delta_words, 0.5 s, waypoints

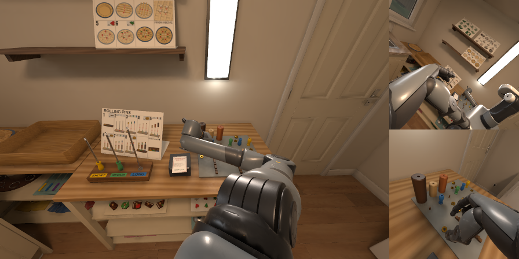R 37 526 625, -20 94 29, 91 7 41, 22, tips 16 20 124, 26 73 125, 6 44 74, -13 40 67. L -243 30 -293, 67 24 70, 72 1 -70, 96, tips 17 13 122, 29 -106 123, 6 -107 125, -18 -107 121. Base. Head -62 34. Camera 662, 0 56 83, 100 0 0

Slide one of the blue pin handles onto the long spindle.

R right 170 down 19 away 82 cw 17 open 1t500500500i500501500m500500500r500500500 L right 0t500500500 B500500500 E501500
